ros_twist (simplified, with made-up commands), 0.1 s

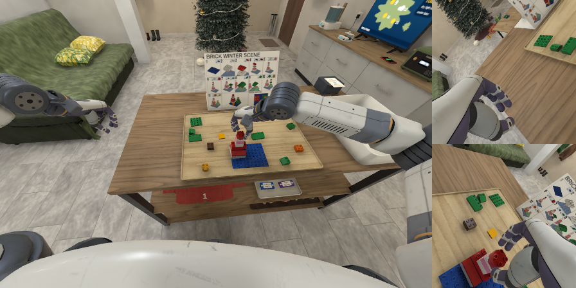R 522 -56 951, 0 0 -100, 77 64 0, 39, tips 15 20 125, 24 74 125, 6 73 126, -10 41 61, -22 40 55. L 469 429 991, 0 0 -100, -99 17 0, 16, tips 15 -31 124, 24 -62 126, 6 -62 125, -10 -40 66, -22 -39 60. Base. Head 5 51. Camera 125 7 1364, 62 6 -78, 9 -100 0

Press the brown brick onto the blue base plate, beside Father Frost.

right_twist: {linear: {x: 0.017, y: 0.089, z: 0.045}, angular: {x: 0.00, y: 0.00, z: -0.34}}
right_gripper: {position: 0.038}
right_thumb: {thumb_x: 0.000, thumb_y: 0.000, thumb_z: 0.000}
right_index: {index_x: 0.000, index_y: 0.000, index_z: 0.000}
right_middle: {middle_x: 0.000, middle_y: 0.000, middle_z: 0.000}
right_ring: {ring_x: 0.000, ring_y: 0.000, ring_z: 0.000}
right_little: {little_x: 0.003, little_y: -0.009, little_z: 0.010}
left_twist: {linear: {x: 0.000, y: 0.000, z: 0.000}, angular: {x: 0.00, y: 0.00, z: 0.00}}
left_gripper: {position: 0.016}
left_thumb: {thumb_x: 0.000, thumb_y: 0.000, thumb_z: 0.000}
left_index: {index_x: 0.000, index_y: 0.000, index_z: 0.000}
left_middle: {middle_x: 0.000, middle_y: 0.000, middle_z: 0.000}
left_ring: {ring_x: 0.000, ring_y: 0.000, ring_z: 0.000}
left_little: {little_x: 0.000, little_y: 0.000, little_z: 0.000}
cmd_vel: {linear: {x: 0.000, y: 0.000}, angular: {z: 0.00}}
head: {pan: 0.00, tilt: 0.00}
